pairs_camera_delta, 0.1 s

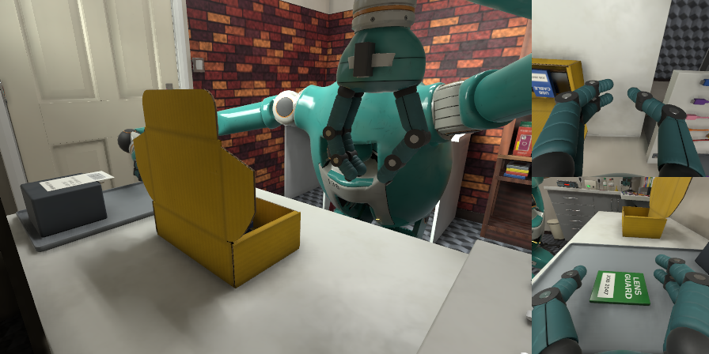R -254 -12 759, 69 42 -59, -68 12 -72, 97, tips 0 -57 146, 12 56 146, -12 57 147. L 122 -11 343, 2 96 29, 72 19 -67, 19, tips 0 19 145, 12 -18 146, -12 -18 147. Base. Camera 252, -2 -96 -30

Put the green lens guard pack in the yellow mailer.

R: position x=+0 y=+4 z=+1 rotation rx=+0.0 ry=-0.1 rz=+0.1 grip=+1 thumb thumb_x=+0 thumb_y=+0 thumb_z=+0 index index_x=+0 index_y=+0 index_z=+0 middle middle_x=+0 middle_y=+0 middle_z=+0 | L: position x=+0 y=+0 z=+0 grip=-1 thumb thumb_x=+0 thumb_y=+0 thumb_z=+0 index index_x=+0 index_y=+0 index_z=+0 middle middle_x=+0 middle_y=+0 middle_z=+0 | base forward=+0 left=+0 turn_left=+0.0
